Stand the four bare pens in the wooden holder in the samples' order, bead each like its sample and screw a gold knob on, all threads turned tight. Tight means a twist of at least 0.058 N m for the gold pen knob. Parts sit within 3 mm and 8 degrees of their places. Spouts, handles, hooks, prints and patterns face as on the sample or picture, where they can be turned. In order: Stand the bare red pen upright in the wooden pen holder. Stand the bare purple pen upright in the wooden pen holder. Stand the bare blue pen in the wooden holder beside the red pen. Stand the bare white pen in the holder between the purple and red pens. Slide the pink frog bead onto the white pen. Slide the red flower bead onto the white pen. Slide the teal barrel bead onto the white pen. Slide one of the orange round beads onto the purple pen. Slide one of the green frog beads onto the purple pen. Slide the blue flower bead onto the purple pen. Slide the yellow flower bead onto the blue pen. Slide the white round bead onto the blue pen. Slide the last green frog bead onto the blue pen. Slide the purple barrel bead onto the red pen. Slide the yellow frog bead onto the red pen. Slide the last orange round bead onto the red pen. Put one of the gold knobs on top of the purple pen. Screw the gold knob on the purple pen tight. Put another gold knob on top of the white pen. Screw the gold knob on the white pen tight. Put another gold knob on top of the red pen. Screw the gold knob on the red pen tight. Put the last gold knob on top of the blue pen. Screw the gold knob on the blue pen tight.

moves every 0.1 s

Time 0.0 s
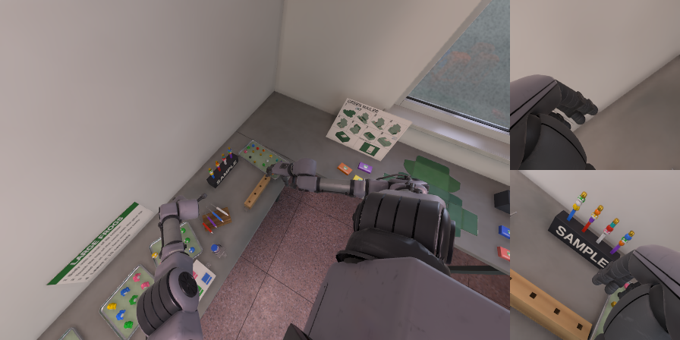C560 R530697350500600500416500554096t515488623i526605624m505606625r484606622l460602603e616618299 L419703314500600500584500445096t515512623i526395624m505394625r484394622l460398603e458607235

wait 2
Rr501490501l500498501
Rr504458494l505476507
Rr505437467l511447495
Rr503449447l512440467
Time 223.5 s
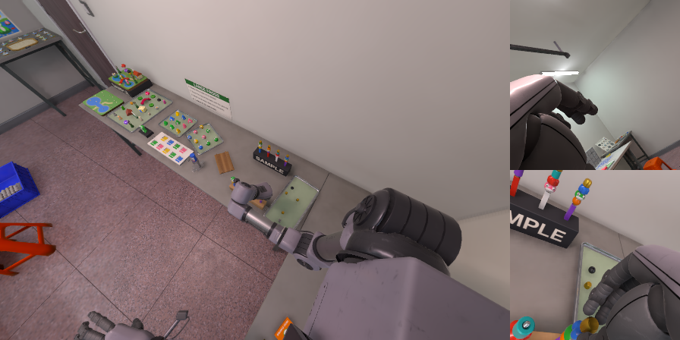C560 R509704328500600500585500552019t515530624i522565625m505564625r488542558l473539552e546653259 L405649216423561520558579481096t515512623i526395624m505394625r484394622l460398603e512648140

Rm500502500r500499505l500499506
Ri500499500r500499505l500499505
Rr500499505l500499504
Rr500499504
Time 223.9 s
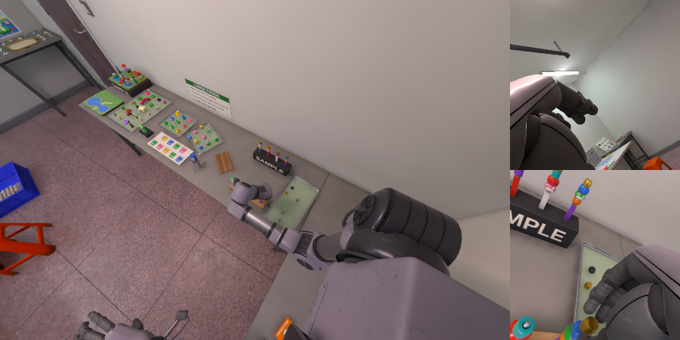C560 R509704328500600500585500552021t515529624i522565625m505565626r489540565l473537558e546653259 L405649216423561520558579481096t515512623i526395624m505394625r484394622l460398603e512648140

hold
Rl500500501
R500500500500496500500
R500500500499478501500
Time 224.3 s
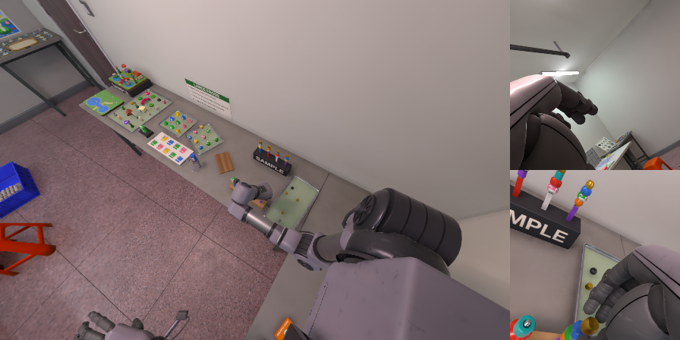C560 R508704329500600500583500556021t515529624i522565625m505565626r489540566l473537559e546654258 L405649216423561520558579481096t515512623i526395624m505394625r484394622l460398603e512648140

R500500499499458501500
R501500498500446500500
R501499499501444500500
R501499500501444501500
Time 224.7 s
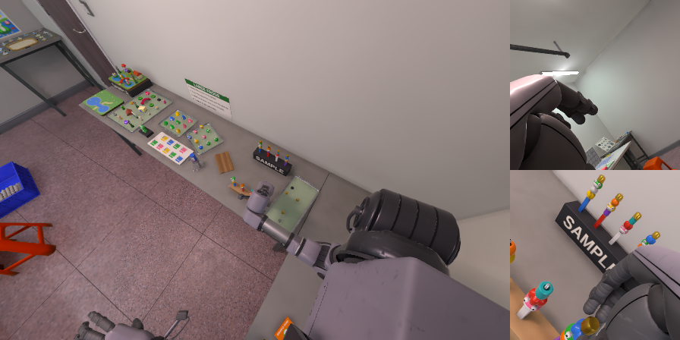C560 R509704328501600499522501598021t515529624i522565625m505565626r489540566l473537560e560653249 L405649216423561520558579481096t515512623i526395624m505394625r484394622l460398603e512648140

R501499500500444501500
R501499500500444501500
R500499500500443501500
R501499500500443501500
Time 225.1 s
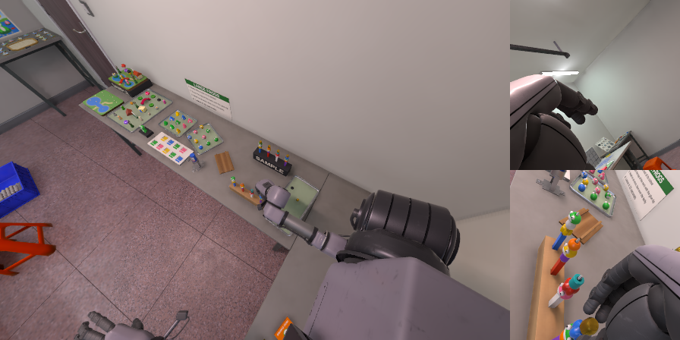C560 R509704328502600500446501584021t515529624i522565625m505565626r489540566l473537560e581650253 L405649216423561520558579481096t515512623i526395624m505394625r484394622l460398603e512648140

R501499500500444501500
R500499501500443501500
R500499501499444501500
R500499500499443501500
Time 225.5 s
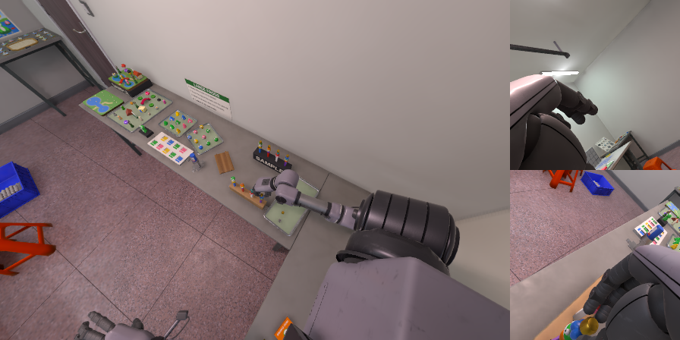C560 R509704328502600501402502518021t515529624i522565625m505565626r489540566l473537560e597642275 L405649216423561520558579481096t515512623i526395624m505394625r484394622l460398603e512648140

R500499500499444501500
R500499501499445501500
R500499501499444500500
R500498501498443500500
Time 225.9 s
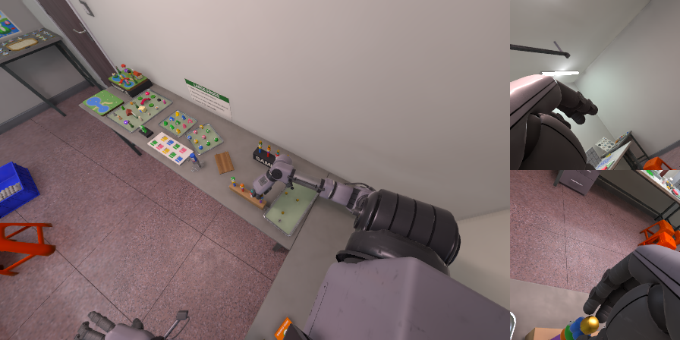C560 R510704328501600502418502443021t515529624i522565625m505565626r489540566l473537560e592638295 L405649216423561520558579481096t515512623i526395624m505394625r484394622l460398603e512648140

R499498500498444500500
R499498500499454500500
R499499500499466500500
R500500500499480499500
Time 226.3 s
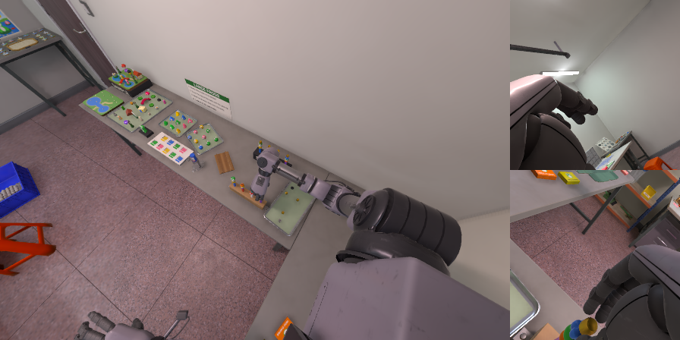C560 R509704329499600501464500407021t515529624i522565625m505565626r489540566l473537560e575642299 L405649216423561520558579481096t515512623i526395624m505394625r484394622l460398603e512648140

hold
hold
Rt500502500i500499500m500498500
Rt500505500i500496500m500494500
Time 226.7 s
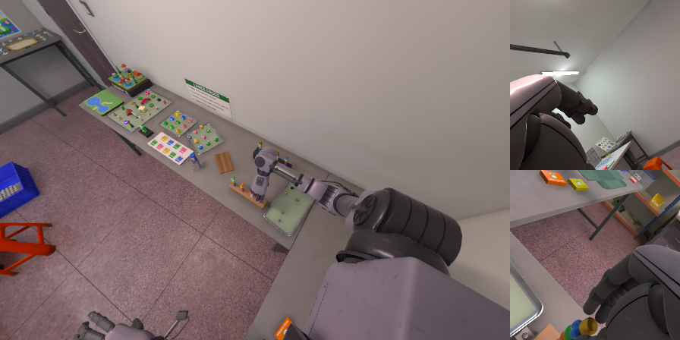C560 R509704329500600501467501406019t515530624i522564625m505564626r489540566l473537560e572643299 L405649216423561520558579481096t515512623i526395624m505394625r484394622l460398603e512648140

hold
Rt500505500i500496500m500494500
Rt500504500i500496500m500494500
Rt500499500i500496500m500499499
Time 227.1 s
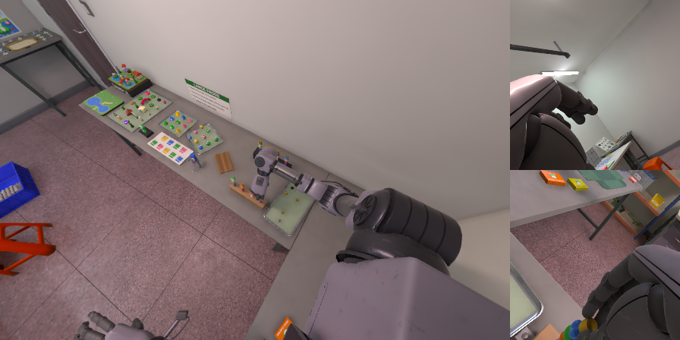C560 R509703329500600501467501406010t515533625i522560625m505557626r489540566l473537560e572643299 L405649216423561520558579481096t515512623i526395624m505394625r484394622l460398603e512648140

Rt500503499i500499500m500498499
R500500500t501510497i500498499m500496498r500500499l500500499
Rt502515495i500496498m500494497r500500497l500500497
Rt501511497m500495498
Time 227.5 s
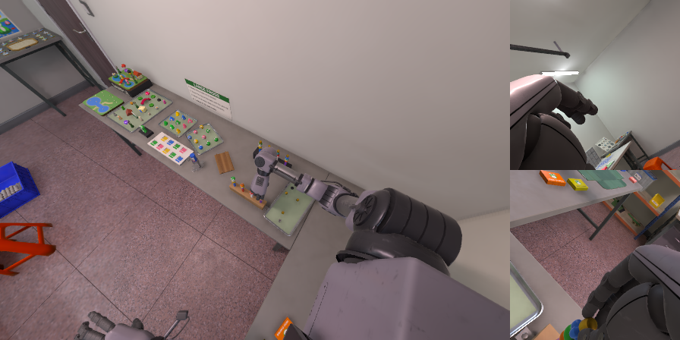C560 R509704328500600501467501406008t515535624i522560625m505557625r489540564l473537558e572643299 L405649216423561520558579481096t515512623i526395624m505394625r484394622l460398603e512648140

R500500500500503500500r500500497l500500497
R500500500500522500500m500494498r500500497l500500498
R500500500500543500500l500500498
R502500499500553500500t501511497r500500497l500500498
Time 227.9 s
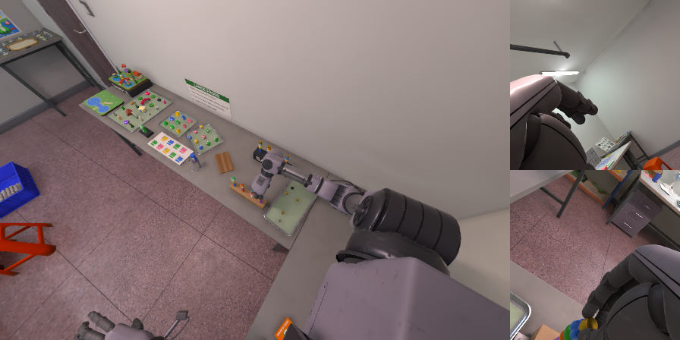C560 R509704329501600501433501426008t515535624i522559625m505557626r489540561l473537555e581641298 L405649216423561520558579481096t515512623i526395624m505394625r484394622l460398603e512648140

R500500499500555501500t501512496i500494498m500494497l500501498
R499500499500557501500t502514496m500493497r500501497l500501498
R499500499501556501500i499493498l500501498
R499500499501556501500r500501498
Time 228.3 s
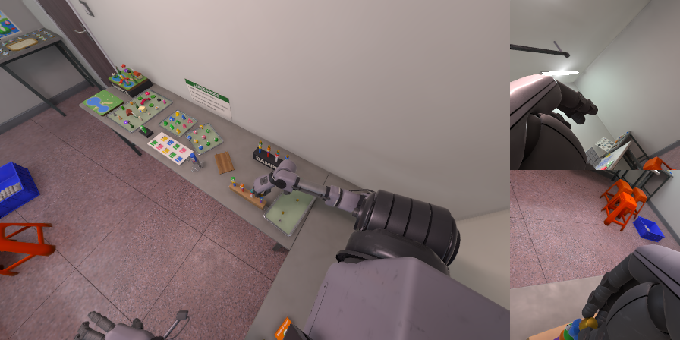C560 R509704328501600500400501497008t515536624i522559625m505557626r488541557l473538552e597638289 L405649216423561520558579481096t515512623i526395624m505394625r484394622l460398603e512648140

R499500498501557501500r500501499l500501499
R499500499501556500500r500501499l500501499
R499500500501555500500
R498500500501557500500
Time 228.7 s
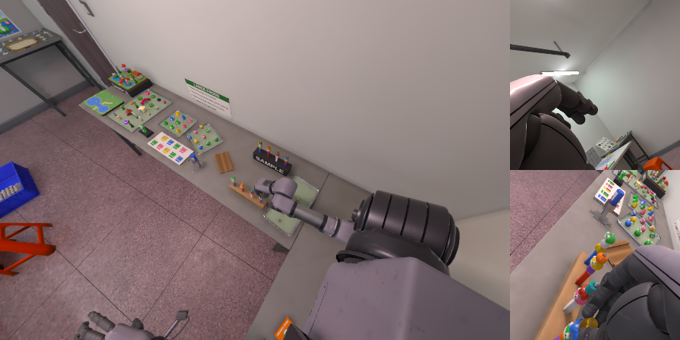C560 R509704328500600499427501569008t515536624i522559625m505557626r488542556l472539551e592646264 L405649216423561520558579481096t515512623i526395624m505394625r484394622l460398603e512648140

R499500500501555500500
R499500500501557499500
R499500500501556499500
R498500500501556499500
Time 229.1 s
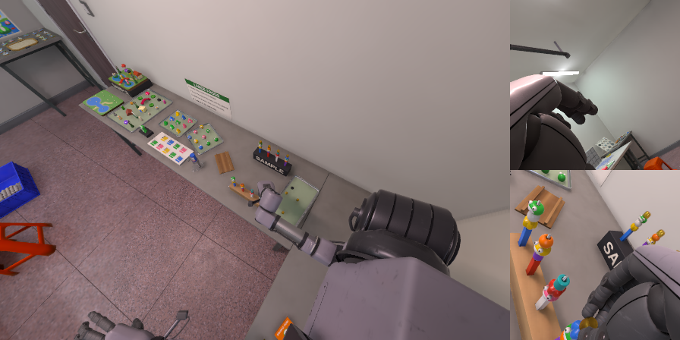C560 R509704328499600499498501600008t515536624i522559625m505557626r488542556l472539551e572652249 L405649216423561520558579481096t515512623i526395624m505394625r484394622l460398603e512648140

R499500501501557499500
R499500501500557499500
R500500501500555499500
R500499501500547498500
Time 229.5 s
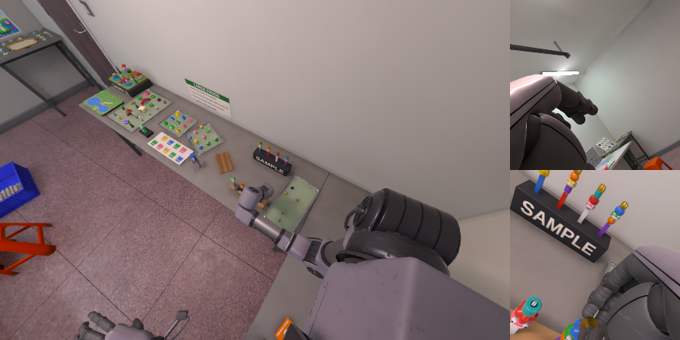C560 R508704328499600499570501572008t515536624i522559625m505557626r488542556l472539551e553654253 L405649216423561520558579481096t515512623i526395624m505394625r484394622l460398603e512648140

R500499500500535498500t501510497i500495498m500494497r500501500l500501500
R500499500500520499500t500503499i500498499m500498499r500501500
Rt500499500i500501500m500501500r500499500l500499500
Rr500499500l500499500
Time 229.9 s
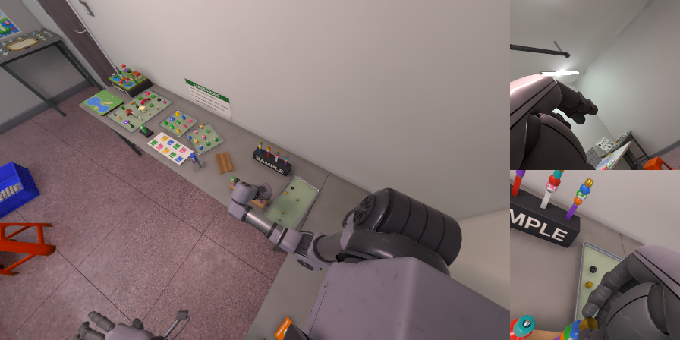C560 R508704328499600500585501553011t515534625i522561625m505558626r488542556l472539551e546654258 L405649216423561520558579481096t515512623i526395624m505394625r484394622l460398603e512648140

R500500501i500501500m500501500
Rt500499500i500501500
Rt500497500i500503500m500503500
Rt500494500i501506500m500508499r500499503l500499502
